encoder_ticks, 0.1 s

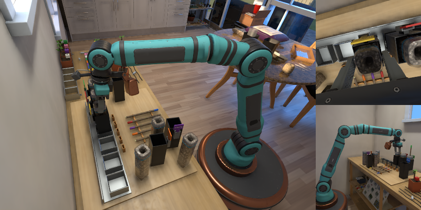R joints -4 17 77 3 76 163, 870 62 968, 16 6 -99, 34 -94 -1, 53. Camera 696 626 1490, -9 -74 -67, -100 5 8
2008,2246,2929,2084,2909,3906,53

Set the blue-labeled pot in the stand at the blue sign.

2010,2246,2879,2082,2956,3895,53
